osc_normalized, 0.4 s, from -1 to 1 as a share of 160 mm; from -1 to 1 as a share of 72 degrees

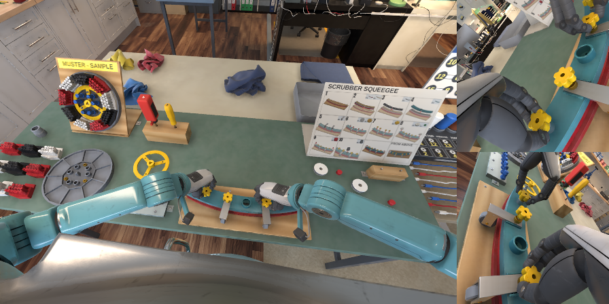R 325 -82 89, 1 2 -100, 54 84 2, 19, tips 15 32 123, 23 64 124, 6 69 125. L 341 123 89, 4 -1 -100, -85 52 -3, 18, tips 15 -31 124, 24 -67 126, 6 -61 125. Base. Camera 97 10 681, 57 8 -82, 14 -99 0

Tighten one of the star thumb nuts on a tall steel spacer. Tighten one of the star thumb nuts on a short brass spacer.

[0.014, 0.016, 0.003, 0.007, -0.002, -0.541, 0.91, 0.001, 0.016, -0.001, 0.000, -0.016, -0.001, 0.000, -0.020, -0.002, 0.014, -0.010, 0.000, 0.000, 0.000, -0.534, 0.93, 0.000, 0.000, 0.000, 0.000, 0.000, 0.000, 0.000, 0.000, 0.000, 0.000, 0.000, 0.000]
